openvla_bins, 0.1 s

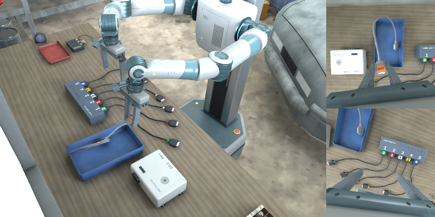R -231 -172 1434, -2 71 70, -68 -53 51, 128. L -134 51 1255, -15 77 62, -67 -54 50, 39. Camera 1921, 2 -71 -70

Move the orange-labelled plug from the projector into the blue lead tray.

128 128 128 128 128 128 255 125 140 141 129 130 128 1
